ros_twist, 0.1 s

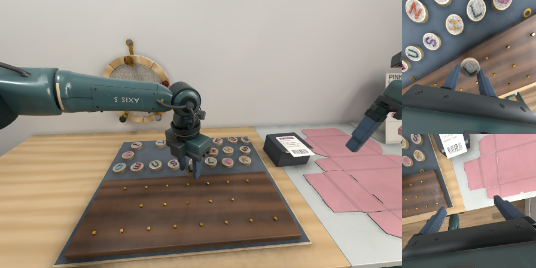R 352 -382 229, 13 -1 -99, 0 -100 1, 110. L 455 1 85, 2 -3 -100, -67 -75 1, 40. Base. Camera 119 -6 412, 85 -6 -53, -7 -100 0

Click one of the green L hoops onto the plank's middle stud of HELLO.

right_twist: {linear: {x: 0.000, y: 0.000, z: 0.000}, angular: {x: 0.00, y: 0.00, z: 0.00}}
right_gripper: {position: 0.110}
left_twist: {linear: {x: -0.019, y: 0.021, z: -0.015}, angular: {x: 0.00, y: 0.00, z: -0.22}}
left_gripper: {position: 0.030}
cmd_vel: {linear: {x: 0.000, y: 0.000}, angular: {z: 0.00}}
